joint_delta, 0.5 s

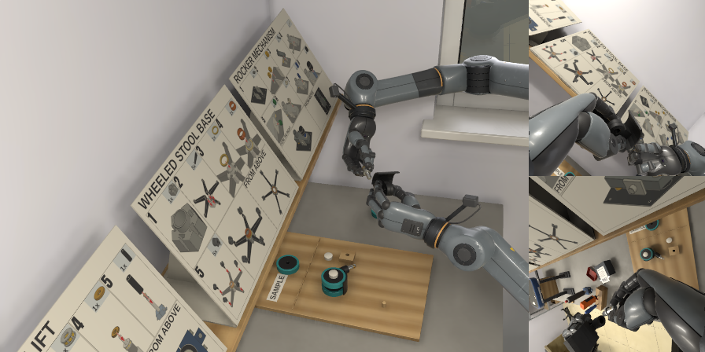R joints 48 66 -43 77 -50 74 -106, 588 -147 1167, -23 97 -4, 39 5 -92, 0, tips 17 38 124, 25 59 125, 6 51 121, -13 42 59. L joints 12 20 -35 120 1 -20 103, 559 -45 1180, 24 -97 -1, -95 -23 -19, 8, tips 17 -34 123, 24 -58 125, 6 -58 124, -14 -43 57. Torso joints 725. Base. Camera 715 948 1956, 8 -81 -59, -99 -3 -10

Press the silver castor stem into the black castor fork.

R461517519562513452532500t503513496i499487495m500500500r500500499 L500500500500500500500492t504469486i499518492m500517491r500500500 B500500500
